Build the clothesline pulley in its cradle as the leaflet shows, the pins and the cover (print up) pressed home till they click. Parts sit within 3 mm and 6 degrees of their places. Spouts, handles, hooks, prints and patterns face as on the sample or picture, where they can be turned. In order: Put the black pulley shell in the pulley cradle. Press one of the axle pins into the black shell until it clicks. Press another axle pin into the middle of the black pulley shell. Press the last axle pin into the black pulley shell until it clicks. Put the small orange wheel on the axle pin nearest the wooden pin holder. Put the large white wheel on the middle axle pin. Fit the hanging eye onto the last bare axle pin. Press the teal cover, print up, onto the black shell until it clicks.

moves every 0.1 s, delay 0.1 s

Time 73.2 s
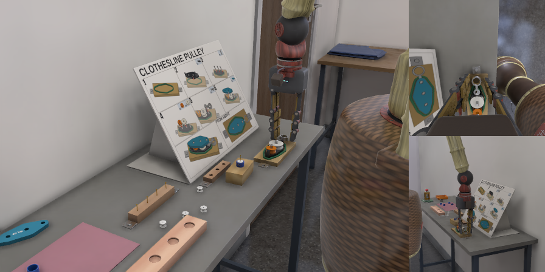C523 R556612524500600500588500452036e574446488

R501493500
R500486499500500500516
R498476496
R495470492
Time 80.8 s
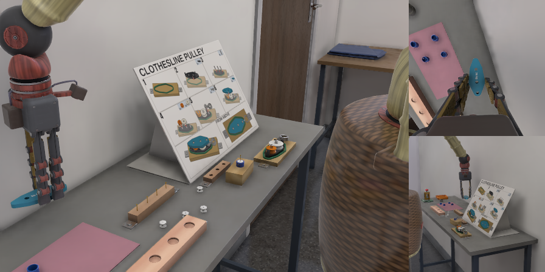C523 R430597426495600502432495573041e515461427

R553492522500497499500
R552496523500496499500
R551497524500496499500
R551498525501496499500
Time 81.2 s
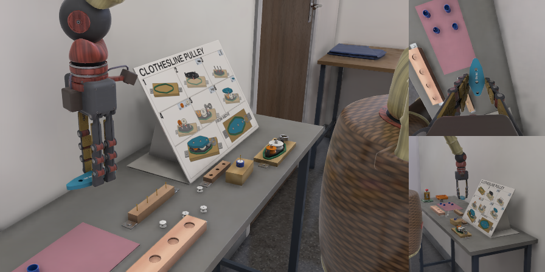C523 R452594436495600501429496570041e528448432

R551498527501497499500
R550498527500497499500
R549498528500497499500
R549499529500496499500
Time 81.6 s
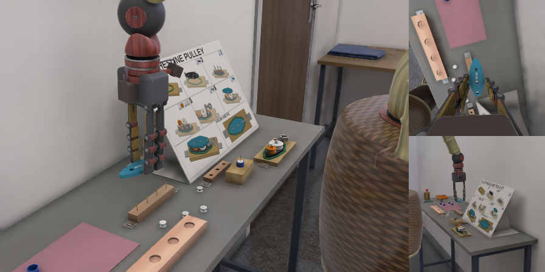C523 R474594447495600501425496566041e539440437

R548498530500496499500
R547498531501497500500
R546498532501497500500
R546499533501496499500
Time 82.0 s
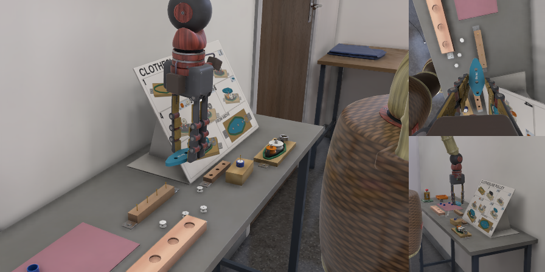C523 R494593460495600501422496562041e550435444

R545498535501496499500
R544499536500497499500
R543499536500497499500
R542498537501497499500
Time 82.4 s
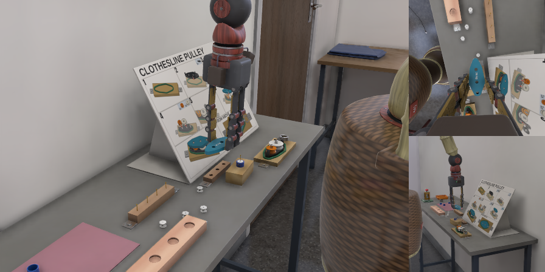C523 R513594475495600500418496557041e560432452

R541498538501496500500
R541499539501496500500
R540500540501497499500
R537502539501498499500
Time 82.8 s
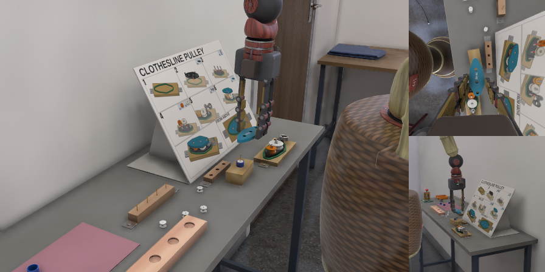C523 R531594491495600500415496553041e569431460

R533505537501498499500
R526509530
R520513523
R513517515
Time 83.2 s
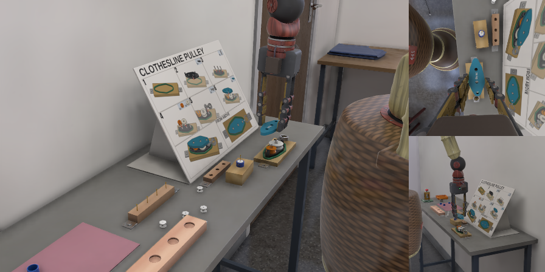C523 R545596506495600500414496550041e575433469

R507518508
R503515504
R501510501
hold
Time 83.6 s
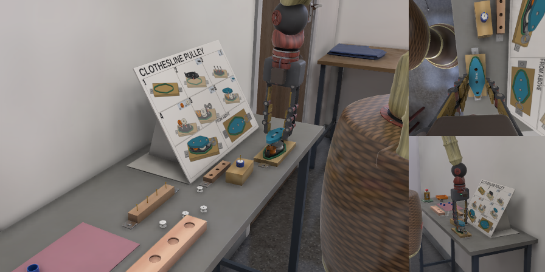C523 R549604511496600501414496550041e574439476

hold
hold
hold
hold
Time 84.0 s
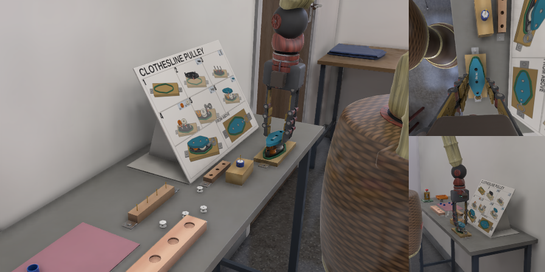C523 R549605511496600501414496550041e573440477

hold
R500499500
hold
hold
R501499500
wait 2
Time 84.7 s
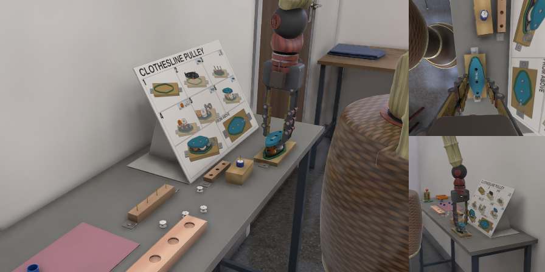C523 R549606511496600501414496550041e573440477

R501500499
R501501499
R501503500501501500500
R501503500
R501503499
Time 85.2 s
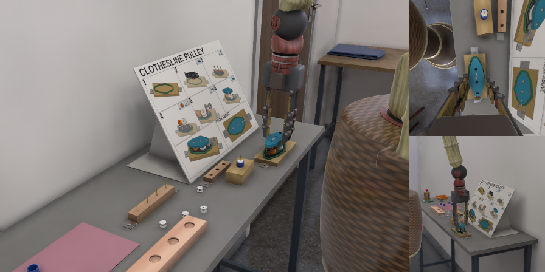C523 R549607511496600501414496551041e572441477

R501501500
hold
R501501500
hold
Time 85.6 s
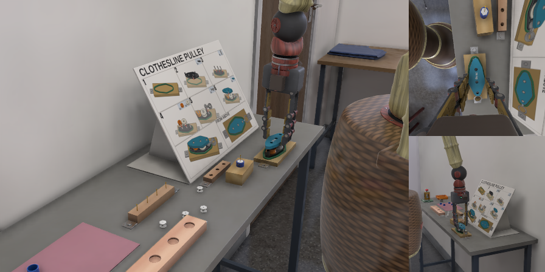C523 R549607511496600501414496551041e572441478

hold
R501502499
R501504499
R502506499
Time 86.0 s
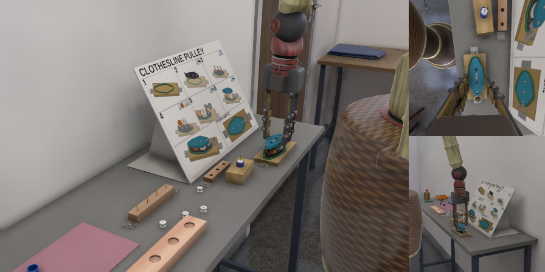C523 R549608511496600501414496551041e572442478

R502507498
R502509498
R502511498
hold
